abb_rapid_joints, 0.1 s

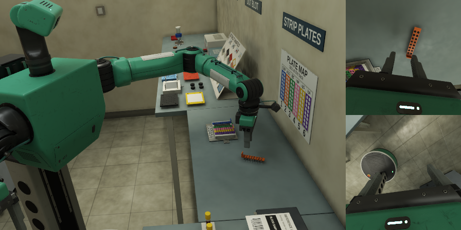R joints -32 86 62 127 -75 116 -143, 352 -468 250, 0 0 -100, 0 -100 0, 110. L joints 88 49 -92 89 89 -87 43, 644 318 67, -1 1 -100, 6 -100 -1, 38. Torso joints 631. Base. Camera 855 -670 694, -41 79 -45, 90 42 -9
T_ROB_R: MoveAbsJ [-32.3,85.6,61.8,126.7,-74.6,115.5,-143.2], vmax, fine, tool0;
T_ROB_R: g_MoveTo 110.0;
T_ROB_L: MoveAbsJ [88.0,49.2,-92.1,89.2,88.6,-86.8,43.5], vmax, fine, tool0;
T_ROB_L: g_MoveTo 38.0;
Set_torso [631.2];
Set_base [0.0,0.0,0.0];

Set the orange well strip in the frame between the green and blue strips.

T_ROB_R: MoveAbsJ [-32.3,85.5,61.8,126.8,-74.6,115.5,-143.1], vmax, fine, tool0;
T_ROB_L: MoveAbsJ [86.9,45.8,-91.9,85.6,88.1,-85.7,39.8], vmax, fine, tool0;
Set_base [0.1,0.0,0.0];
